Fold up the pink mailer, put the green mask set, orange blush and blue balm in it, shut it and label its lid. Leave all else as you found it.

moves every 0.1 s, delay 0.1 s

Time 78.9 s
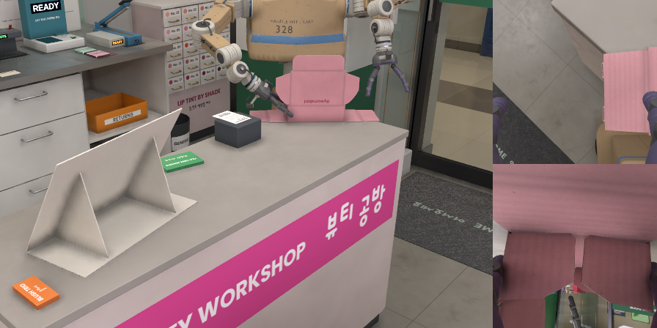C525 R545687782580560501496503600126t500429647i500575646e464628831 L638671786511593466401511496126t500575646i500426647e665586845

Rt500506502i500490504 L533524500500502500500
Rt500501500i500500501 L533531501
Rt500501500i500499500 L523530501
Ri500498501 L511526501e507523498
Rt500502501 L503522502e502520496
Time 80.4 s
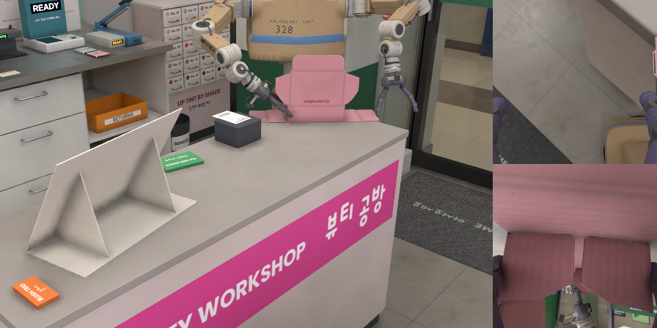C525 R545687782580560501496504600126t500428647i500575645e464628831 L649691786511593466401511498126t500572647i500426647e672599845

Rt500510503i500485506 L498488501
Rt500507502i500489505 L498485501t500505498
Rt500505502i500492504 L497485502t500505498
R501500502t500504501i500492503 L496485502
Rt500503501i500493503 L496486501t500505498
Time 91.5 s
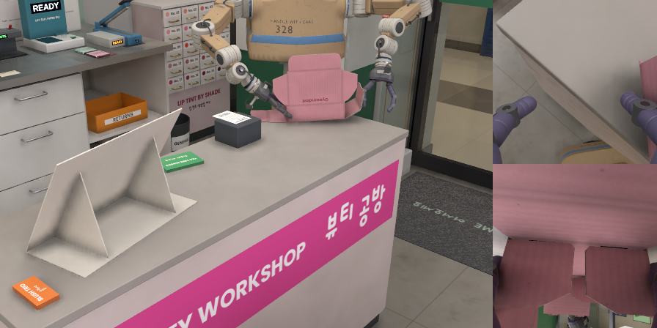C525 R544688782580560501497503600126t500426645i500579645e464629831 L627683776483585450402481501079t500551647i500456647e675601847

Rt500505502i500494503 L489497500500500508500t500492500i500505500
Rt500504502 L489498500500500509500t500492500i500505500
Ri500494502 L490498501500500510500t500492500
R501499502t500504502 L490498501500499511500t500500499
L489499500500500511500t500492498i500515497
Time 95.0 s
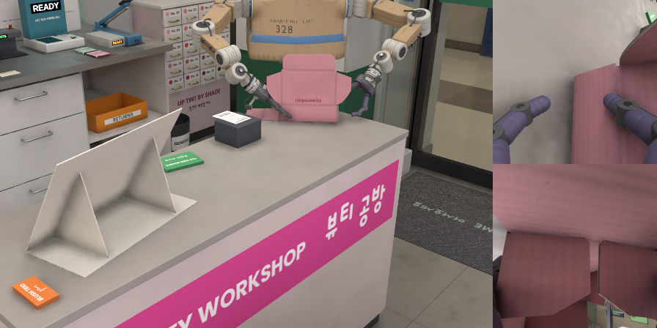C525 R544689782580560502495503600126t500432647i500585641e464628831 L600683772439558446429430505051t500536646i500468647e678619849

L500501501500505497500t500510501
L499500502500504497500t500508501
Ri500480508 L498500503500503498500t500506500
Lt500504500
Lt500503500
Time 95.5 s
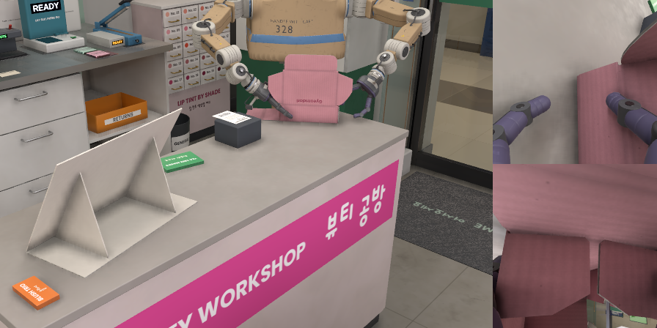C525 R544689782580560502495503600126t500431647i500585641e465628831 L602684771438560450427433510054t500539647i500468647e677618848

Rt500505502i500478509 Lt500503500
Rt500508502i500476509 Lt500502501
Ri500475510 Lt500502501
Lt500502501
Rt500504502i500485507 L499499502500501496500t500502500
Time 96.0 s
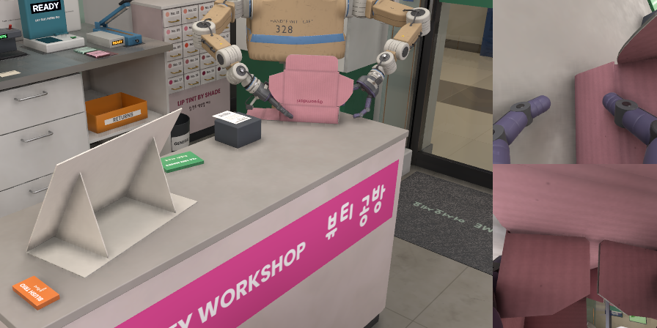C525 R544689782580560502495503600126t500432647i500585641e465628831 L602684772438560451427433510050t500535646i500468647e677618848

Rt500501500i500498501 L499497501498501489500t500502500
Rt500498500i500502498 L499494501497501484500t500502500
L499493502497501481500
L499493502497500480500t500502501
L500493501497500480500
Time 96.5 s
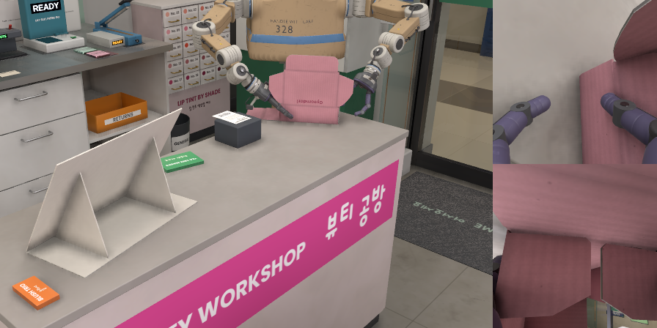C525 R545689782580560501496503600126t500429646i500589638e465628831 L602683771450570449415449513048t500533646i500468647e674612845

Ri500497502 L500493501497500480500
R501498501t500502501i500496503 L499494502497500480500t500502500
Rt500503502i500494504 L499492501498500482500
Rt500500501i500487507 L498489501498500484500
Rt500502501i500485507 L497488501498500488500
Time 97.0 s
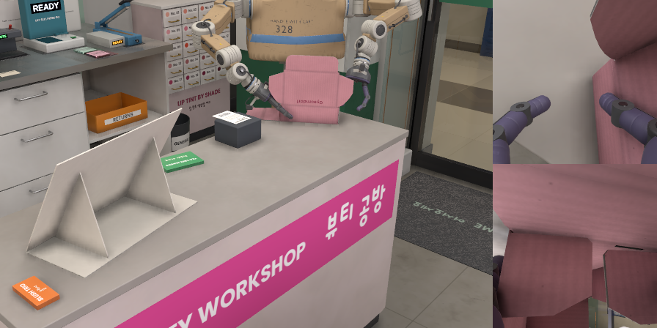C525 R545689782580560501496504600126t500428646i500591637e465629831 L602680771475580445403480515047t500532646i500468647e662602839

L495490500
Ri500488505 L493492500500499499500
Rt500504502i500490505 L491494500501499504500t500505501
Rt500505502 L490496499501500509500t500507501
L489499499502501514500t500510502
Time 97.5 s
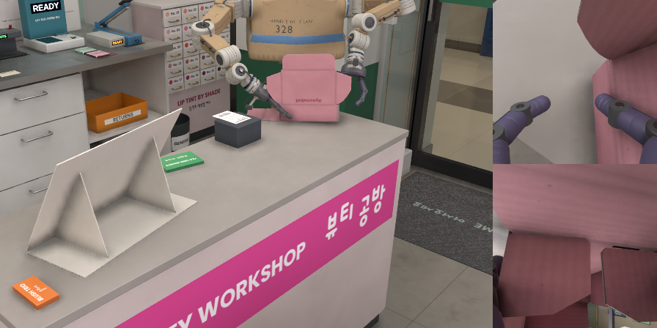C525 R544689782580560500497504600126t500426646i500588638e464629831 L600676771482581444402488515042t500527645i500468647e656598837

L488500499503500517500t500514502
L487500499503500519500t500517503
L486501500502501519500t500521503e513518504
L485503501502501519500t500525504
Rt500503501i500488506 L486504501502501516500t500529505
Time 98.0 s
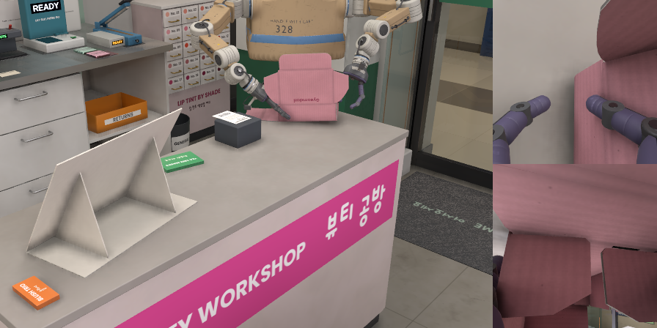C525 R543689781580560499499503600126t500426646i500588638e463629832 L595677769459575448410459513033t500518642i500468647e665605840

L488502502501501509500t500532505
Lt500535505
Lt500537505
Lt500538504
Lt500539504
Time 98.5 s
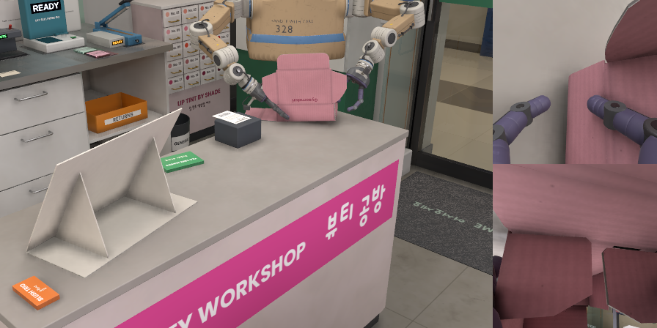C525 R542689781581559499499503600126t500425645i500589638e462629833 L594678769448569449417446511036t500520642i500468647e669610842

Lt500540503
L490502504t500540502
L493505504t500541501
L496508505t500540500
L499510505t500538500
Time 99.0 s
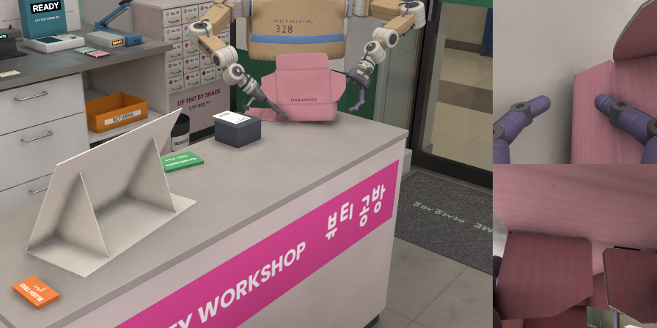C525 R542689781581559498500503600126t500425645i500589638e462629833 L596679769448568449417445511044t500528644i500468647e670611842

L501510505
L503509505t500530499
L504508505t500525499
L506506504499502498500t500521499
L509505503499502495500t500516500
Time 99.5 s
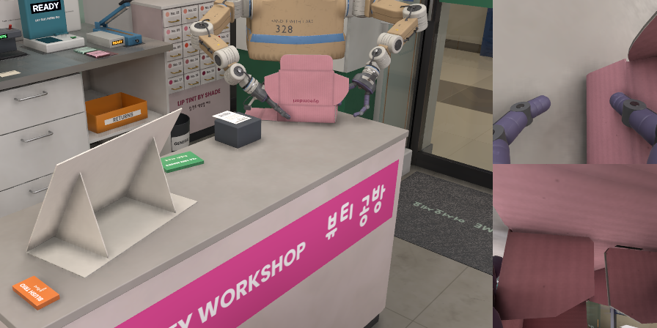C525 R543689782581559500498504600126t500425645i500590637e463629832 L601684769448568449417445511058t500543646i500468647e673614844

L511505501499501492500t500511500
L515504499498500489500t500505500
L519503498498500487500t500499500
L524503496498500486500t500489500
L526502495498500487500t500482500
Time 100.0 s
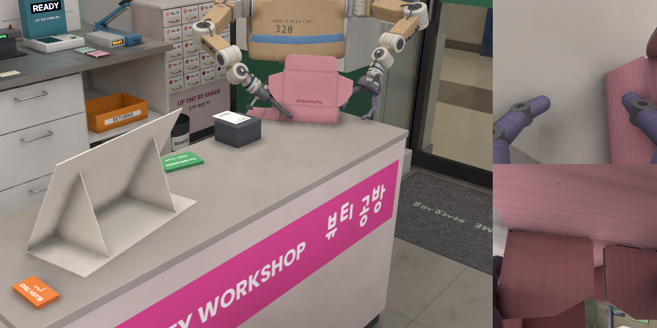C525 R545689782580560501496504600126t500426645i500588639e465628831 L609687769457574448410458514069t500553647i500468647e673612844

L527500496499500491500t500483499
L528497496500500498500
Ri500490505 L524493495501500506500
L519487496502500513500t500498500
L513481497502500517500
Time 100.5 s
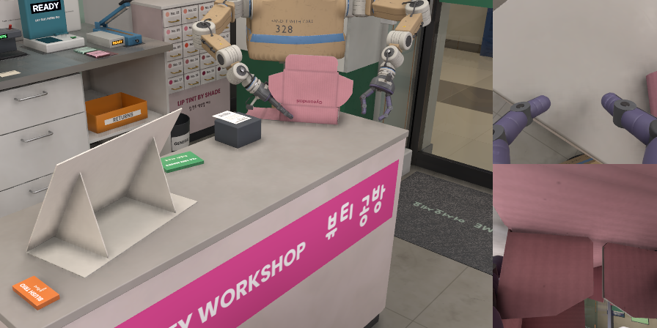C525 R545689782580560501496504600126t500427646i500587639e465628831 L623687766463577447407466514049t500534646i500468647e676610847

L505479498503500518500
L500483499502500514500
L499491501
L498496501500500502500
Ri500491504 L499498501
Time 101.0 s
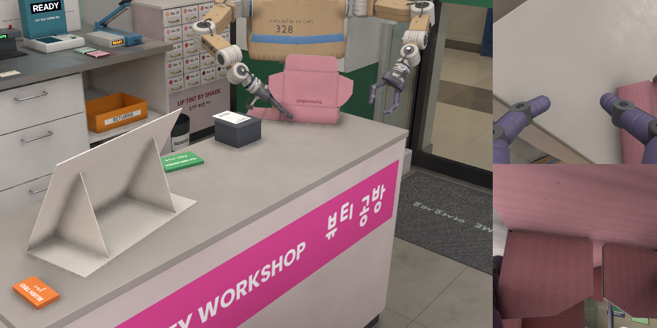C525 R545689782580560501496504600126t500427646i500587639e465628831 L626679764445567450419443513048t500533646i500468647e681612851

hold
Rt500503502 L490496499500501503500
Ri500492504 L471492496501504508500
L459490497502504511500
L458490503502502510500
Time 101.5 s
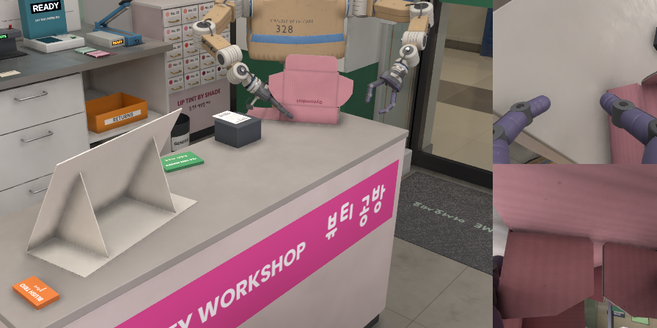C525 R545689782580560501496504600126t500427646i500587639e465628831 L620677763440564452423438514048t500533646i500468647e679613849

Rt500503501 L461492508502500509500
L465495509501500508500
L471498508501500506500
L477500506501500504500
Ri500491505 L482502505500500502500
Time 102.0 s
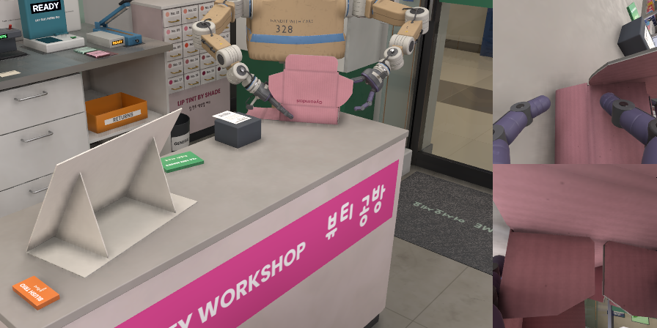C525 R545689782580560501496504600126t500428646i500587639e465628831 L600674765430555455434426513048t500533646i500468647e675617846

L485504504
L487504504
L488505504499500499500
L490505504499500497500
Ri500491504 L491506504499501496500
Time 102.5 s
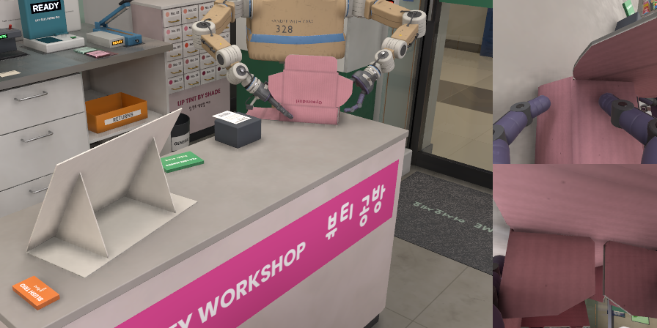C525 R545689782580560501496503600126t500428647i500587639e465628831 L592677767429554455435425513046t500531646i500468647e672620844

L494505503t500502500
L497503502500500498500
hold
hold
Rt500501501i500493504 L499500502499500498500i500501500e496496497
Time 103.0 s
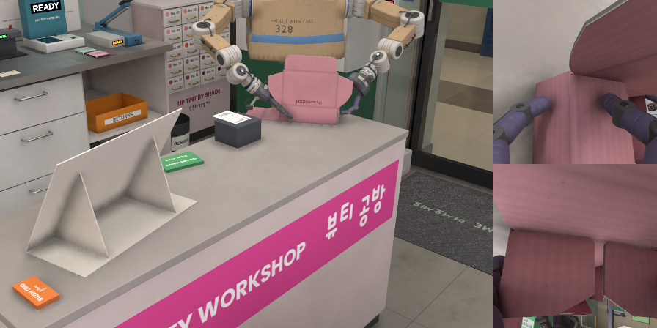C525 R545689782580560501496503600126t500428646i500587639e465628831 L590679767431556455432428514048t500533646i500468647e670620843

Rt500501500i500498501 L498500501499500497500t500495499i500508498
Rt500499499i500501499 L498500501499500497500t500487497i500519495
Ri500501499 L498500501499499497500t500480495i500528491
L499501502499499496500t500483496i500522493
L497500502499500497500t500505502i500492502
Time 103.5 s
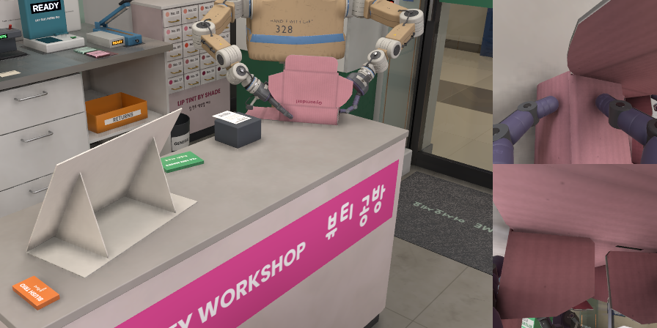C525 R545689782580560501496503600126t500426645i500591636e465628831 L589680767434558453429431514030t500525644i500478644e669618842

Rt500497499i500500499 Lt500510503i500486503
Rt500508503i500487507 Lt500512503i500484503
Rt500516505i500477510 Lt500508502i500492502
Rt500514504i500482509 Li500499500
Rt500511504i500479509 Li500503500
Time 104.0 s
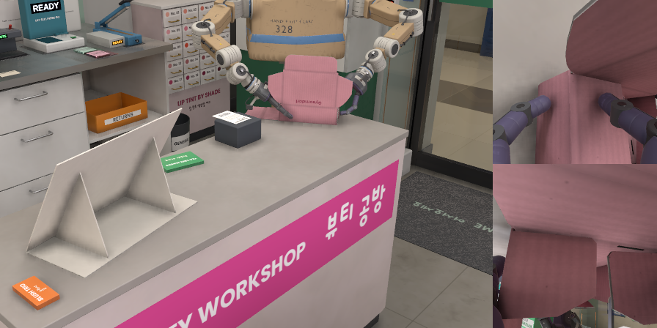C525 R545689782580560501496504600126t500430647i500590636e465629831 L589680767435560453427433514047t500532646i500468647e668618842

Rt500506502i500480508 Lt500501500
Rt500507502i500478508 L500499501499500498500i500506500
Rt500504502i500484507 L499500501498500493500t500498499i500506500
Rt500501501i500490505 L497501502497500488500t500498499
Rt500498500i500495503 L497503502496500486500i500506500
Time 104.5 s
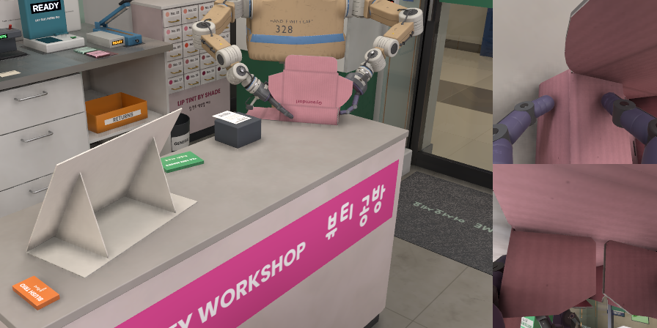C525 R545689782580560501496503600126t500434648i500586638e465628831 L589680767438562452425436515044t500534647i500473647e668617841

Rt500496499i500497501 L498504502495499485500t500494499i500508498
Rt500495498i500498500 L498504503495499484500t500494499
Rt500496499i500499500 L499504502495499485500t500494499
Rt500497499i500501500 L499503502497500490500
Ri500501500 Li500503499
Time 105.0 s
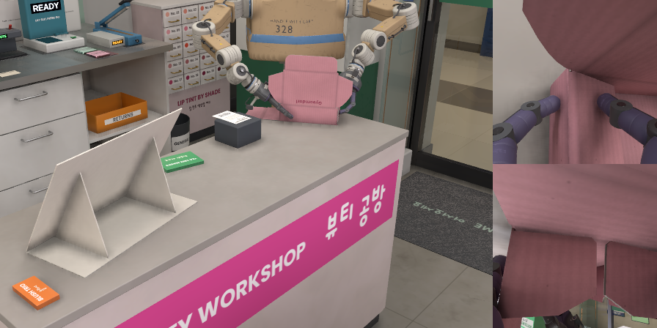C525 R545689782580560501496504600126t500428647i500588637e465628831 L588682767456571445411460519033t500529645i500479646e661611837

Rt500501500i500499501
Ri500497501
Rt500504501i500494503 Lt500495500i500505499
Rt500504502i500494503
L500501501499500497500t500496500
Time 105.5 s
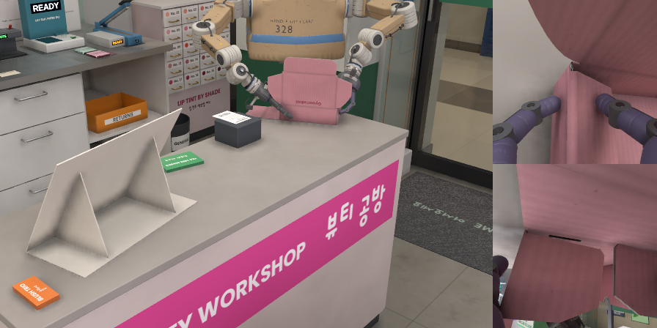C525 R545689782580560501496504600126t500427646i500589636e465628831 L588682768458572445409463520031t500528645i500480645e660610837

Ri500495503 L499503500497501491500
L498505499495502485500
L497508500495501482500t500495499i500507499
L496510502495500482500t500495499i500508498
Ri500496502 L497510502494499484500t500494499i500509498
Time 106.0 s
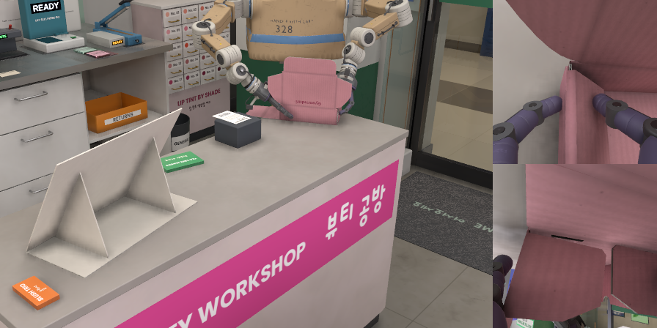C525 R545689782580560501496504600126t500430648i500587638e465628831 L588685767471576441404482523026t500525645i500482645e652607834

Rt500501500 L497510502494500485500t500495499i500512497
L497510503495500484500t500495499i500513496
L497508503496500487500t500495499i500514496
L497505503497500493500t500495499i500515496
Rt500501500i500495502 Lt500498500i500512497
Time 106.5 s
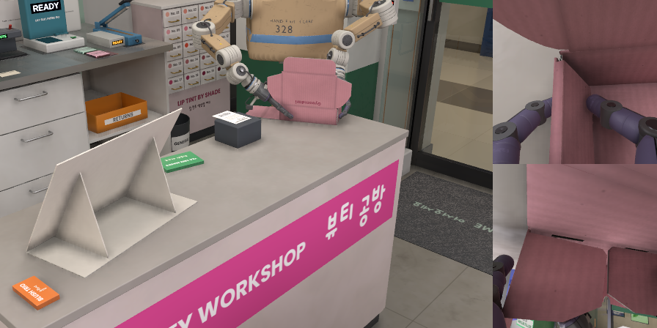C525 R545689782580560501496504600126t500432648i500586638e465628831 L588689767493574433404512523018t500518644i500484645e637608832

Ri500495503 Lt500502501i500508498
Rt500494497 Lt500504501i500504499
Rt500495498i500493504 Li500502500
Rt500497498i500491504 Lt500503501i500502500
Rt500501500i500489505 Lt500502501i500501500
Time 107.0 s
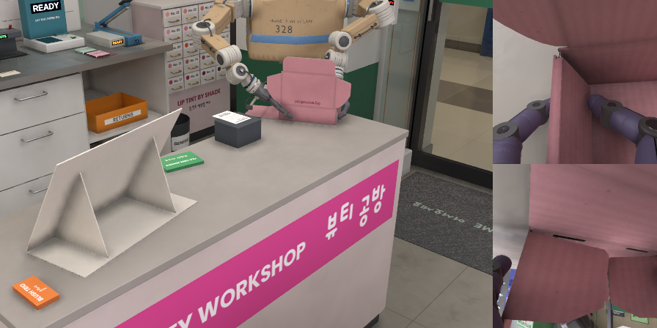C525 R544689782580560501496504600126t500428646i500585639e465628831 L588690767495573432404515523020t500520645i500484646e635608831

Rt500499500i500493504 Lt500502501
Ri500497502
Rt500496499i500501500 Li500502499
Lt500501500i500501500
Rt500496498i500503499 L500499502500501500500t500495498i500511496
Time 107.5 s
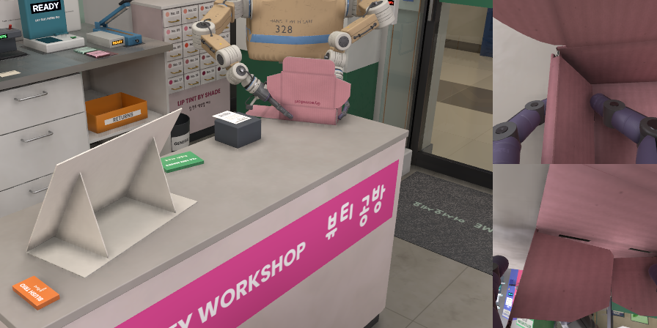C525 R545689782580560501496504600126t500427646i500579642e465628831 L587690767495573432404515523024t500523646i500482646e635608831

Rt500496498i500504498 L500500502499503498500t500485495i500525489
Ri500504498 L500500502498503497500t500479492i500533483
Rt500497499i500503499 L501499502t500481492
Rt500497499i500497503 L503498501499500501500t500483493i500523489
L504497501499500503500t500488496i500515494
